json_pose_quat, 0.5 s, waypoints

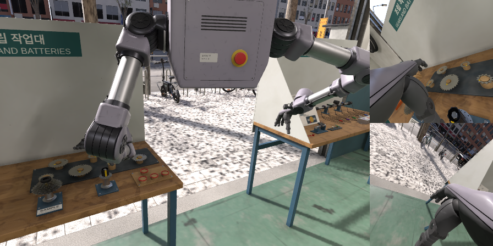R 371 -510 247, 0 0 -100, 100 0 0, 96, tips 15 -12 123, 26 105 124, 5 106 125, -16 106 122, -40 102 103. L 251 457 167, 23 28 -93, -45 -82 -35, 96, tips 15 37 107, 29 -133 104, 5 -133 105, -19 -133 102, -45 -125 81. Base. Camera -718 180 666, 94 -12 -33, -12 -99 3
{"right": {"position": [0.371, -0.510, 0.247], "rotation": [0.000, -0.707, -0.707, 0.000], "gripper": 0.096, "thumb": [0.015, -0.012, 0.123], "index": [0.026, 0.105, 0.124], "middle": [0.005, 0.106, 0.125], "ring": [-0.016, 0.106, 0.122], "little": [-0.040, 0.102, 0.103]}, "left": {"position": [0.251, 0.457, 0.167], "rotation": [0.166, -0.950, 0.251, -0.077], "gripper": 0.096, "thumb": [0.015, 0.037, 0.107], "index": [0.029, -0.133, 0.104], "middle": [0.005, -0.133, 0.105], "ring": [-0.019, -0.133, 0.102], "little": [-0.045, -0.125, 0.081]}, "base": [0.000, 0.000, 0.000]}

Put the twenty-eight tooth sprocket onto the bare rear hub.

{"right": {"position": [0.371, -0.509, 0.247]}, "left": {"position": [0.349, 0.548, 0.108], "rotation": [0.025, -0.968, 0.249, 0.002], "thumb": [0.015, 0.037, 0.106]}}
